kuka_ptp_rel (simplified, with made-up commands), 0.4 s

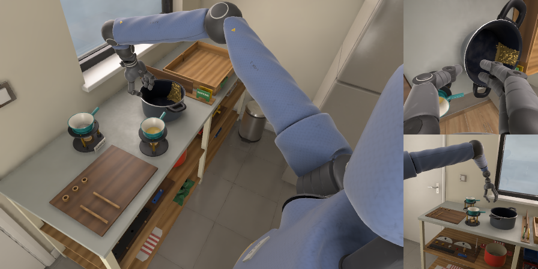R joints 109 30 -132 63 -77 12 -150, 968 -499 1077, 2 -31 -95, -1 -95 31, 37, tips 0 -30 176, 15 29 178, -15 29 178. Torso joints 786. Base. Camera 178 181 1825, 36 -59 -72, -80 -59 8

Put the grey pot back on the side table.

END
